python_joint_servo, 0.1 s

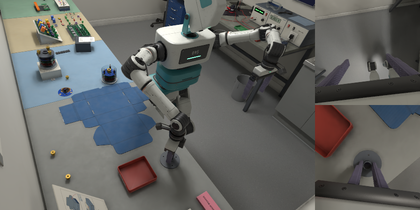R joints -63 136 40 80 -64 66 -12, 527 -361 19, 0 0 -100, -56 83 0, 31. L joints 122 29 -103 82 -63 97 -129, 490 155 235, 0 0 -100, 0 -100 0, 128. Torso joints 298. Base. Camera 985 -829 948, -59 44 -68, 50 86 11
right.servo_j([-1.100, 2.370, 0.706, 1.405, -1.122, 1.143, -0.206])
right.gripper.move(0.031)
left.servo_j([2.132, 0.507, -1.805, 1.426, -1.097, 1.692, -2.251])
left.gripper.move(0.128)
torso.move(0.298)
base.move(0.000, 0.000, 0.000)

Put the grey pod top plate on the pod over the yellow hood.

right.servo_j([-1.091, 2.369, 0.706, 1.406, -1.118, 1.151, -0.207])
right.gripper.move(0.000)
